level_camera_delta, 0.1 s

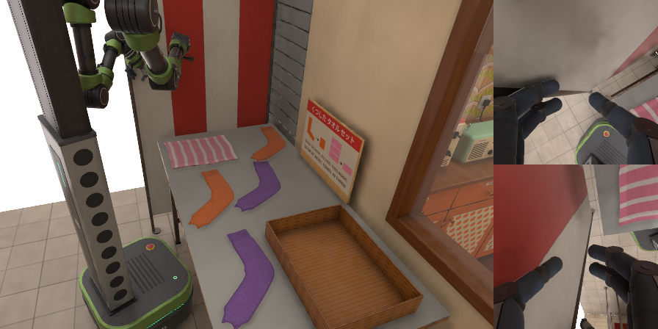R -349 601 1717, -19 97 16, 18 19 -96, 29, tips 0 -24 145, 12 23 147, -12 23 147. L -530 601 1690, -7 87 48, 94 22 -26, 32, tips 0 24 145, 12 -27 147, -12 -23 146. Base. Camera 1713, 2 55 83, 100 -4 0

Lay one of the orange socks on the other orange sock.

R499501502500500500501t500500500i500501500m500501500 L496502507499501500517t500500500i500467501m500500500 B500500500
